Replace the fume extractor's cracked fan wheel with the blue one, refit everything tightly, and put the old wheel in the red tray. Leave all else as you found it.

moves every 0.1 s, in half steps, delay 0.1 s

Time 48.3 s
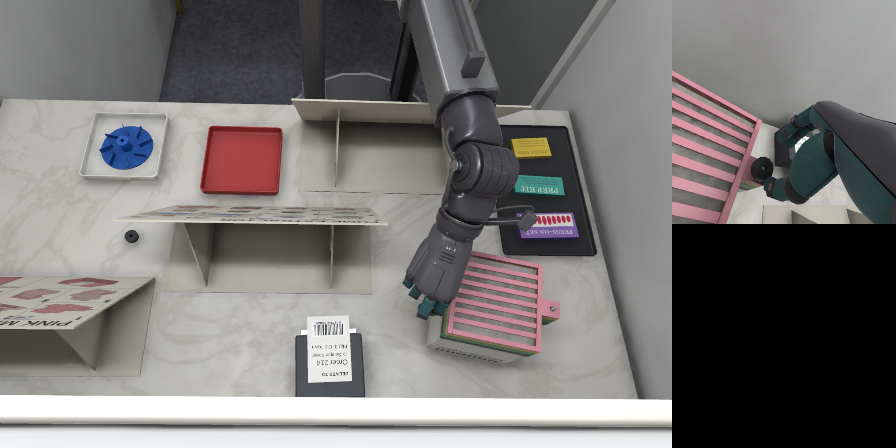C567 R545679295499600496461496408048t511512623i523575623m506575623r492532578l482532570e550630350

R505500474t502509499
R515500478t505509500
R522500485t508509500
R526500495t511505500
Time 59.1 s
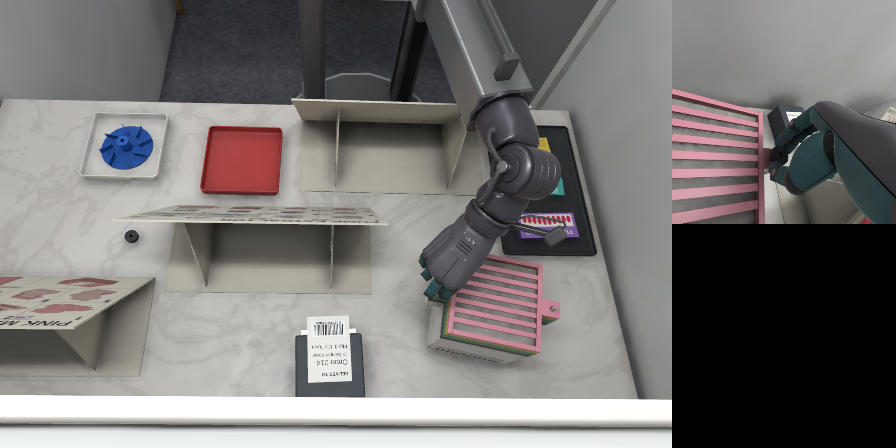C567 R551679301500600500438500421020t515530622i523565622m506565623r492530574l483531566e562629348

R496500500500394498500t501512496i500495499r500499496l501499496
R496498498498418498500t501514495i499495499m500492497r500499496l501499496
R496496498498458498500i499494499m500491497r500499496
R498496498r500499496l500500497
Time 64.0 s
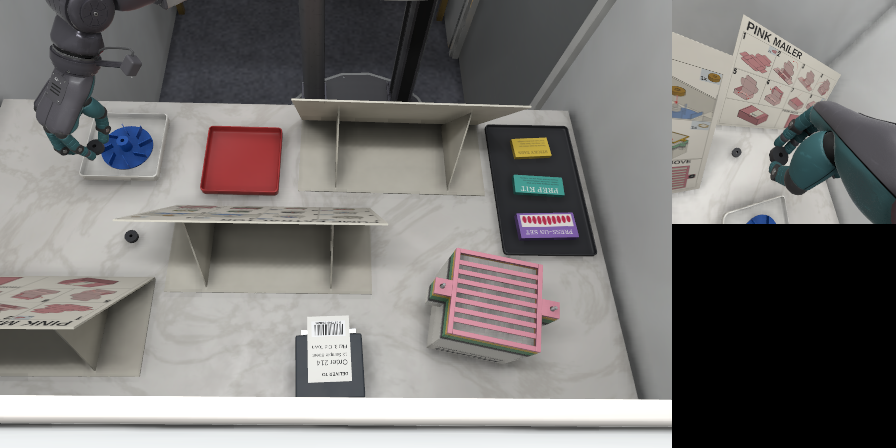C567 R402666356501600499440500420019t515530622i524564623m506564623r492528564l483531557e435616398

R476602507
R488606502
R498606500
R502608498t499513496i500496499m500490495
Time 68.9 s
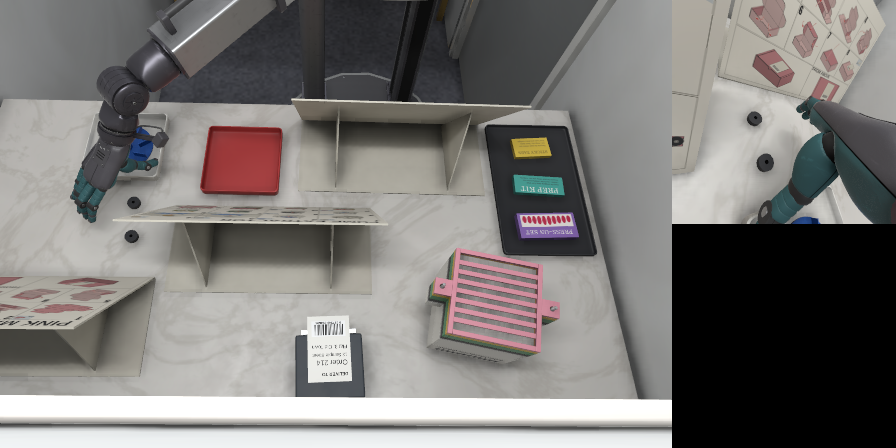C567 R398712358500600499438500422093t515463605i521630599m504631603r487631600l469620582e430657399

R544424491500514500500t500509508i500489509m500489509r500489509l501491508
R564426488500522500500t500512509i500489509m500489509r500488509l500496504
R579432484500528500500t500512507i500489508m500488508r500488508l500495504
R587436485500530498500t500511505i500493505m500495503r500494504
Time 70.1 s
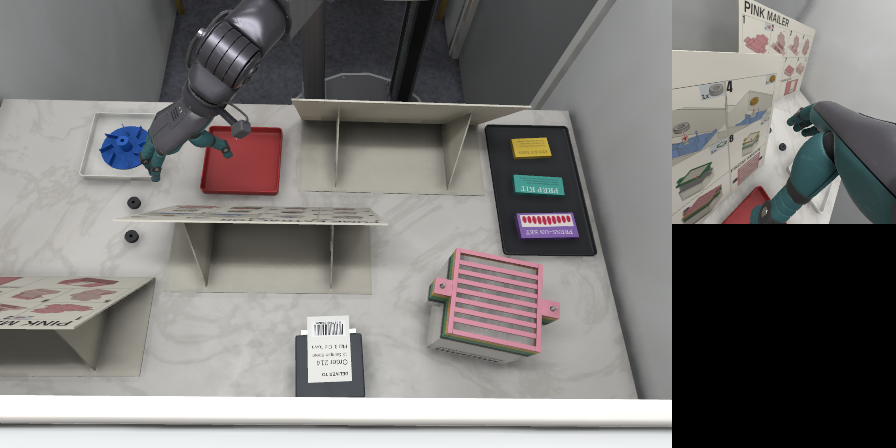C567 R445671350500600498406500467093t515483618i521608616m504611620r487610617l472606595e481623387

R591448479500522498500t500502501i500499501
R593452475500516498500t500506501i500497501m500497501
R595456469500512498500t500499500i500501500m500501500
R595460465500508498500i500502499m500501500
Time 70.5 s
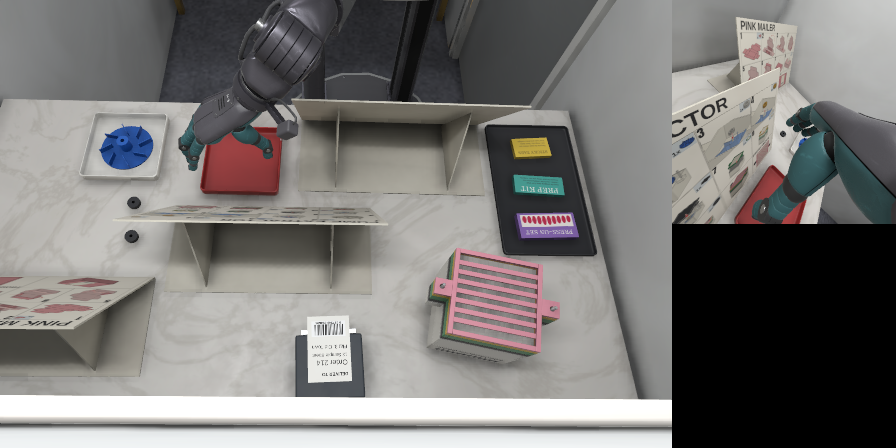C567 R465659346500600497401500484093t515488620i521606617m504609620r487610617l472606595e499613380

R595468463500502498500t500495499
R597472461500496498500
R595476457502490498500
R596480453502484498500
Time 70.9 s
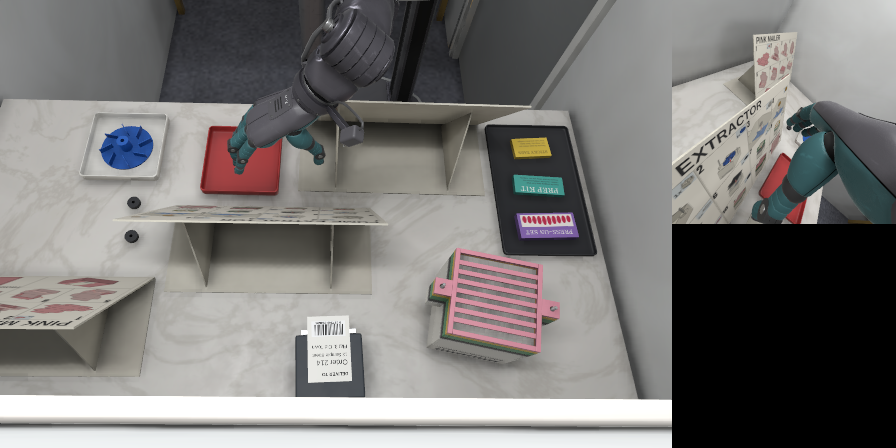C567 R486651339500600496401500487093t515486620i521608616m504610620r487610617l472606595e516607373

R594486451500480498500
R596490447498474498500
R594494447498472498500
R592496447500472498500
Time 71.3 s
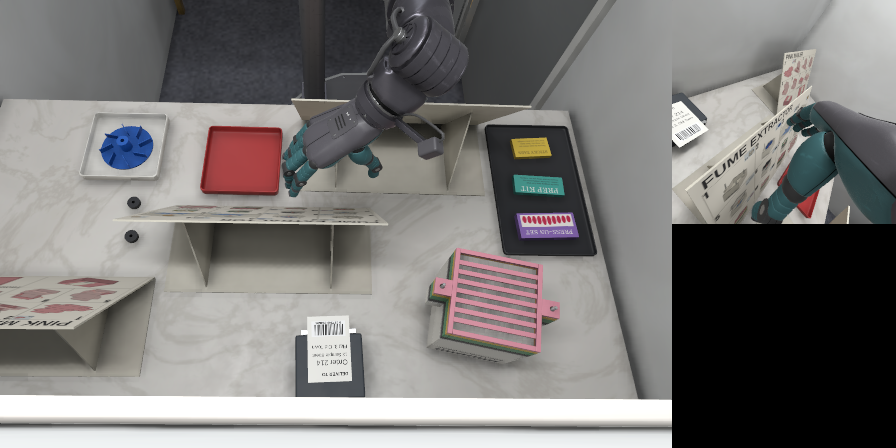C567 R507648329501600496404500473093t515485619i521608616m504610620r487610617l472606595e532603366

R594496445500470498500
R592494447498468498500
R592494447498468498500
R592496447500470498500
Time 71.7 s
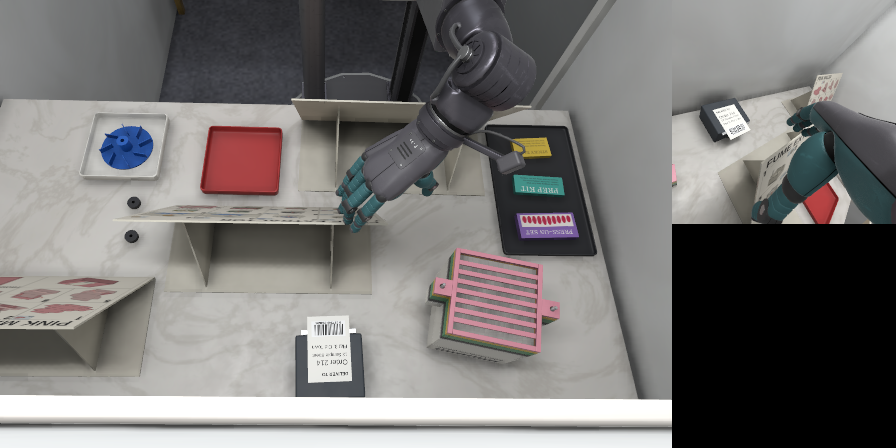C567 R527646318502600497412500452093t515485619i521608616m504610620r487610617l472606595e546602360

R594496445500470498500
R592498445498470498500
R590500447498470496500
R592506447500470496500
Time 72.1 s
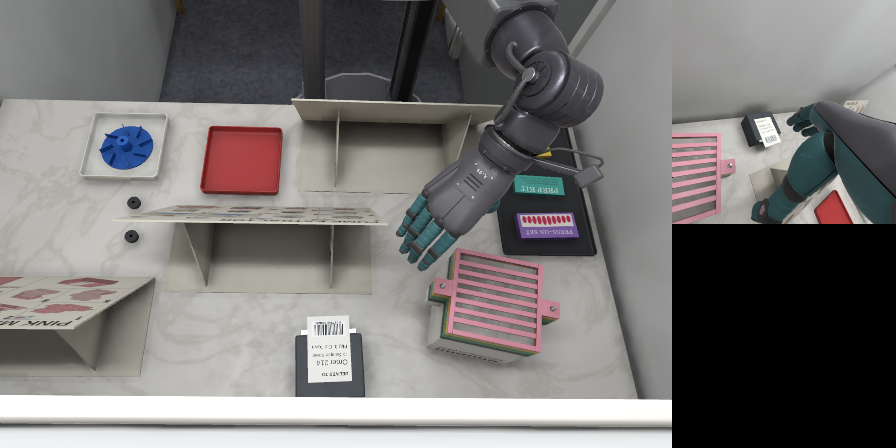C567 R548646306503600497425500434093t515485619i521608616m504610620r487610617l472606595e560601353

R592512447500470498500
R588520447498472498500
R586530449498472498500
R584542451498472498500
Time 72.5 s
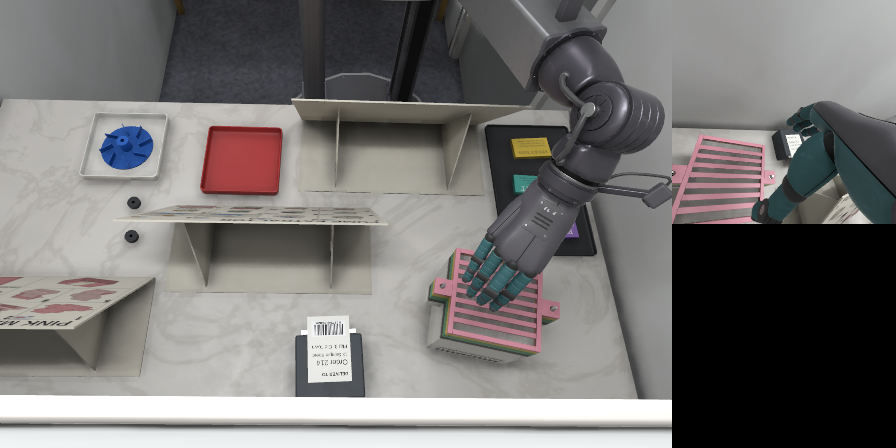C567 R568648295505600498441501419093t515485619i521608616m504610620r487610617l472606595e572602344

R573558456498476498500
R561572462500480498500
R545586471500484498500
R527592481498490498500
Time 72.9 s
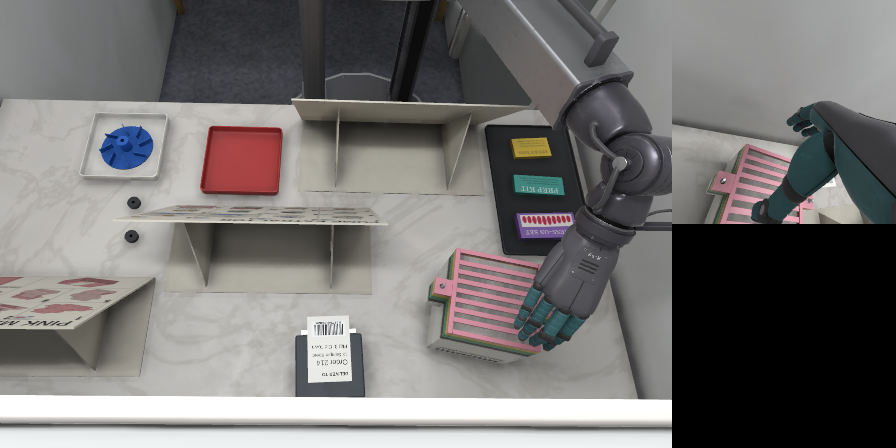C567 R585660286505600499457501410093t515485619i521608616m504610620r487610617l472606595e583612336

R512584490498494498500
R502568498
R496538500
R496512500
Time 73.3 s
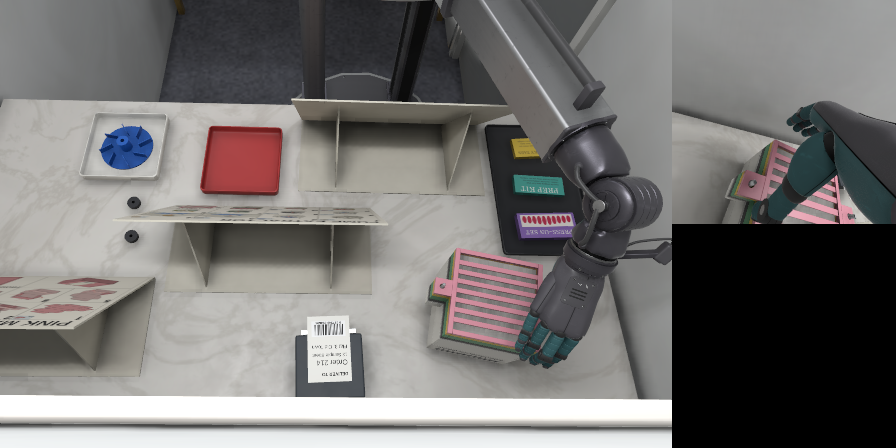C567 R589677283506600499462501408093t515485619i521608616m504610620r487610617l472606595e585628335

hold
hold
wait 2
R496500500
R494500500
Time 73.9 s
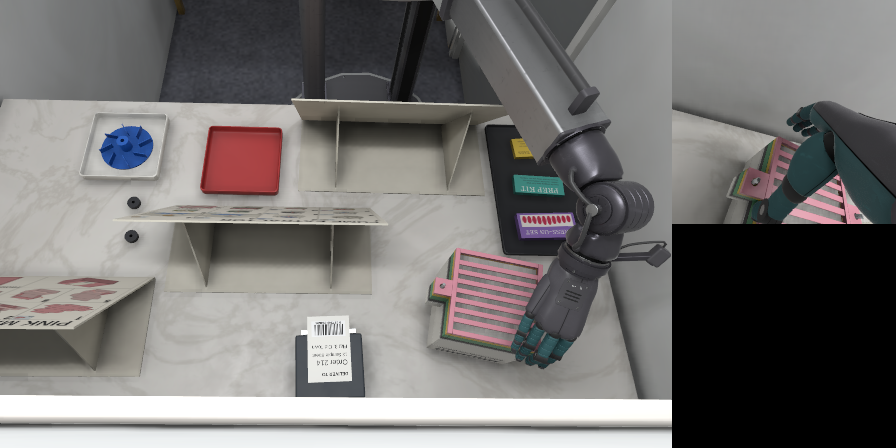C567 R589679283506600499461501408093t515485619i521608616m504610620r487610617l472606595e585629335

hold
hold
hold
R498518500
R496532500502500500500
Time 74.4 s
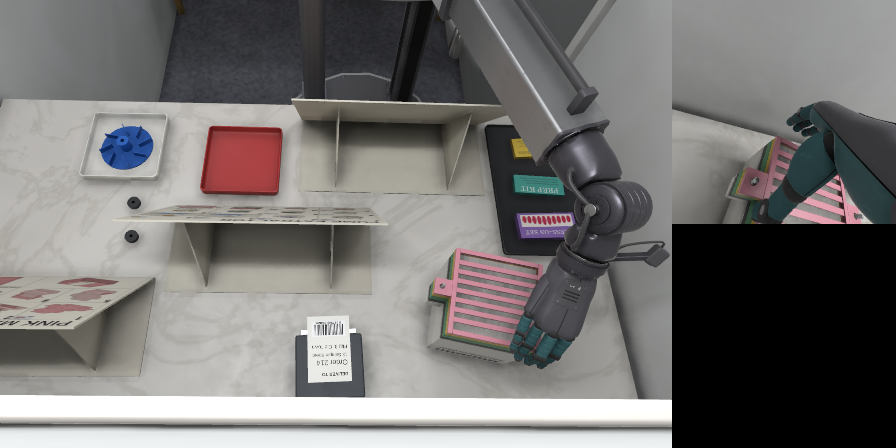C567 R589679283506600499461501408093t515485619i521608616m504610620r487610617l472606595e585629335

R496524500
R498506500
hold
R498500500
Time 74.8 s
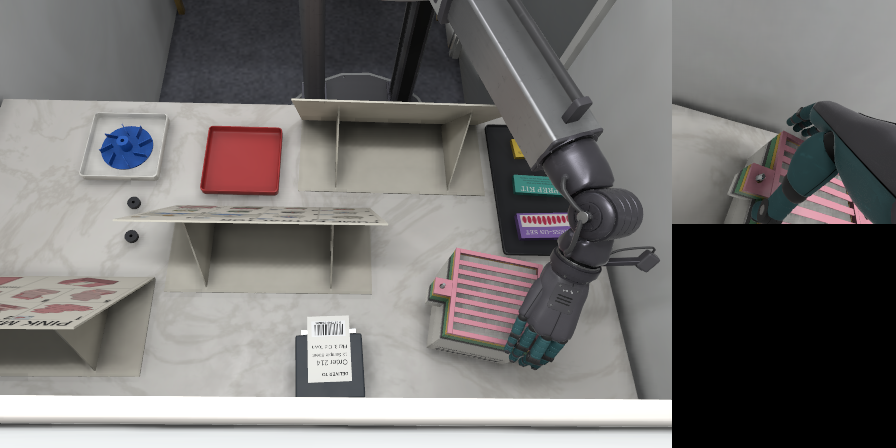C567 R589684283506600500461502408093t515485619i521608616m504610620r487610617l472606595e585633335

Rt500502501i500498501m500499501r500498501l500498501
Rt500505503i500495503m500495503r500494503l500495503
Rt500509503i500492504m500492503r500491503l500493504
Rt500511502i500490504m500490502r500489502l500493505
Rt500510501i500491503m500489501r500494500l500494504
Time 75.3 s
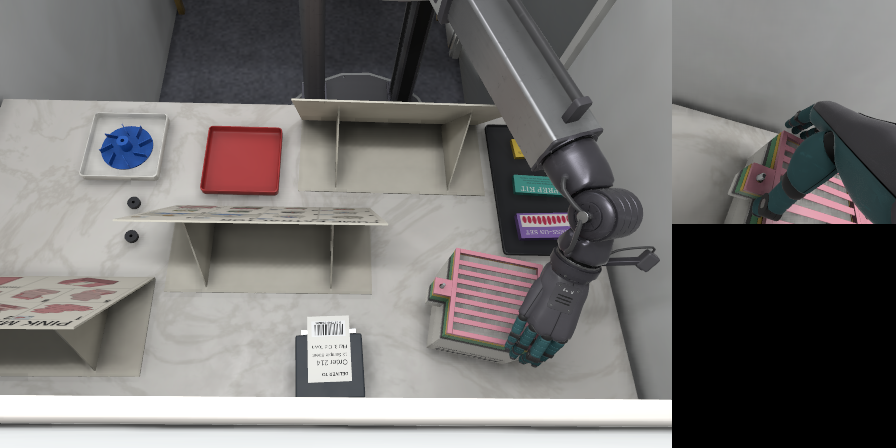C567 R589684283506600499461502408093t515491622i521602619m504605623r488604620l472601599e585633335

Rt500499499i500496501m500495500r500500499
Rt500494499i500497501m500495500r500502500
Rt500520502i500489502m500495500r500495501l500497501
Rt502548498i499475502m500487500r500492502
Rt504568487i499465500m500481500r500490502
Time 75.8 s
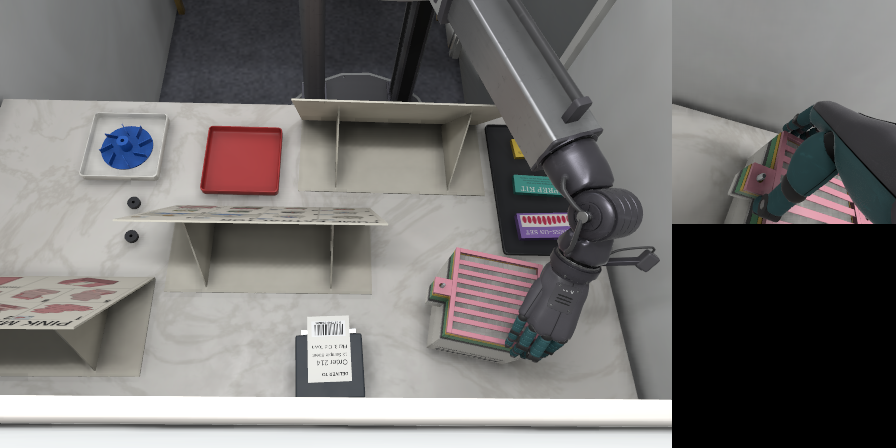C567 R589684283506600499461502408089t515491622i521594622m504596623r487602619l472595602e585633335

R498498500m500480499r500491502
R500496500500496504500t505567484i499461498m500476498l500498501
R502492500502492508500l501496502
R500488500502494510500
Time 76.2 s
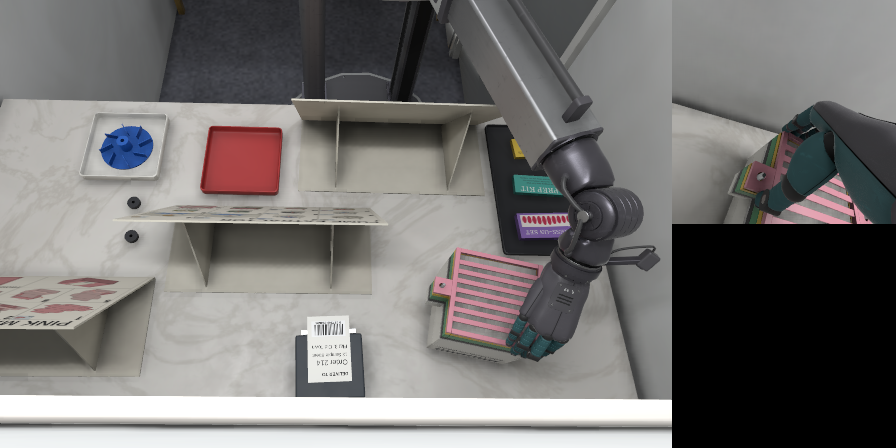C567 R589683283505600500463502407084t515496623i521594622m504596623r487600620l472593602e585633335

R498486500502500508500t503567483r501492501
R498480500
R498476500500500502500
R496474500
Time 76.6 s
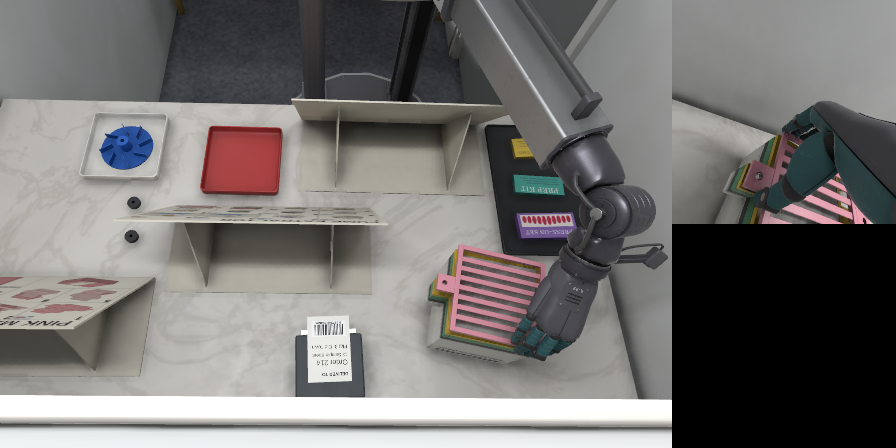C567 R589680284500600501465501406084t517496623i521593622m504596623r487599620l472589604e587630334

R496476500
R496484500
R498494500t501567483r502491501
hold
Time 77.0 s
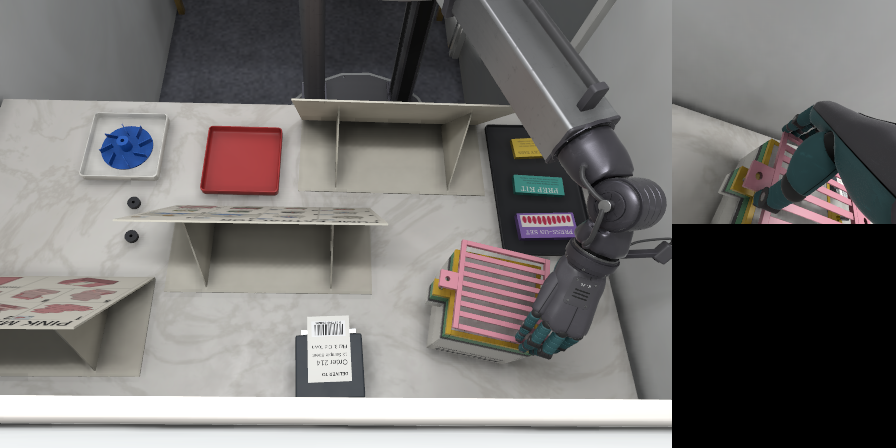C567 R588676284499600501465500406084t517496623i521593622m503596623r487599620l473589604e587626334

hold
R490466502
R480434505
R460418513500500498500
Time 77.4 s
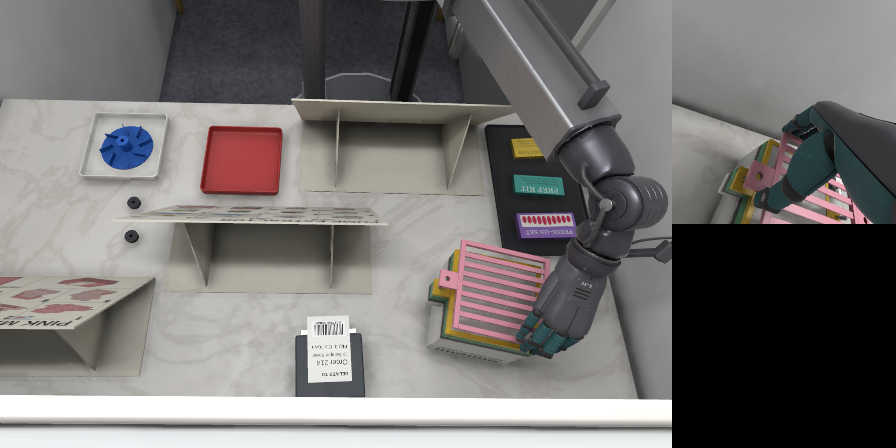C567 R588673284499600501465500406084t516496623i521593622m504596623r487599620l473589604e586624335

R441418518500498496500
R429422522
R423428524500500498500
R415440523500498496500t501566483m501476498r501490501
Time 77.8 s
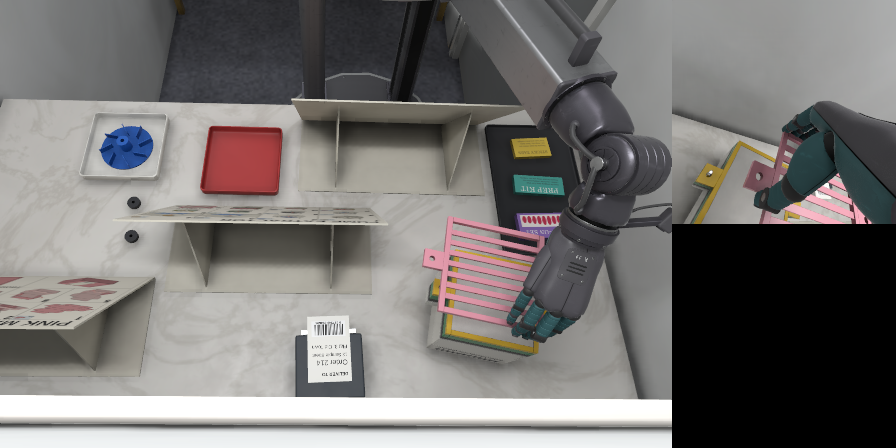C567 R577656287501600500466501406084t516496623i521593622m504596623r488599620l473589604e576609339

R407450525
R403464529502498498500
R401472529502496498500
R399482529
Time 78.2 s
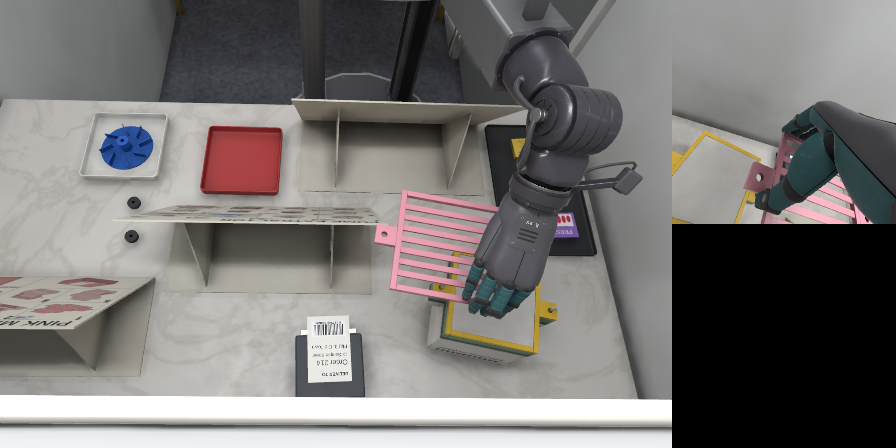C567 R558645293504600500467501406084t515495623i521593622m504595623r488598619l473589604e558600345

R397488529500496500500
R397494529500494500500
R395498529
R395502529502496500500
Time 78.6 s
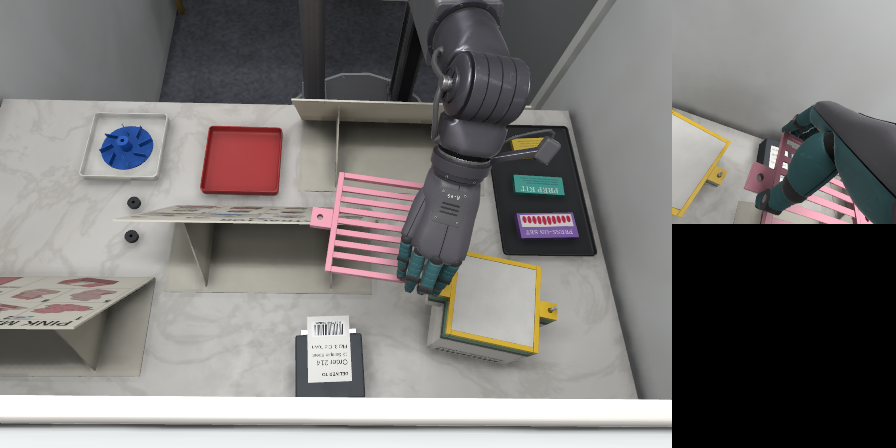C567 R536642300505600500471502404084t514495623i521593622m504595623r488599619l473589604e537598352

R397502529502494500500
R399502527500494500500
R399502527500496500500
R397502529500496500500
